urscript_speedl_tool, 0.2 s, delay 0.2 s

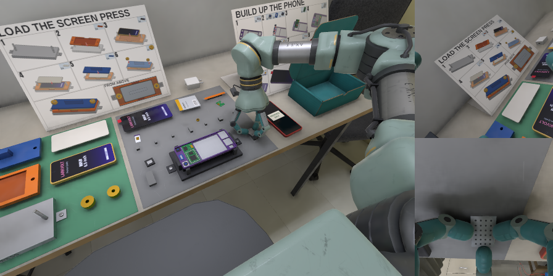R 144 475 431, 15 94 -30, 99 -15 1, 23, tips 0 -21 132, 16 10 132, -16 10 132. L -463 237 223, 25 6 97, 97 1 -25, 142, tips 0 82 147, 71 -41 147, -71 -41 147. Base. Head -27 49. Camera 1284, 0 76 65, 100 0 0

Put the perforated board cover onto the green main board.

speedl(in_tool([-0.006, 0.007, -0.020, 0.00, 0.00, 0.00]), a=5) # right
rq_move(241) # right
set_thumb([0.000, 0.000, 0.000]) # right
set_index([0.000, 0.004, 0.001]) # right
set_middle([0.000, 0.000, 0.000]) # right
speedl(in_tool([0.000, 0.000, 0.000, 0.00, 0.00, 0.00]), a=5) # left
rq_move(0) # left
set_thumb([0.000, 0.000, 0.000]) # left
set_index([0.000, 0.000, 0.000]) # left
set_middle([0.000, 0.000, 0.000]) # left
set_base([0.000, 0.000, 0.00])
set_head([0.00, 0.00])
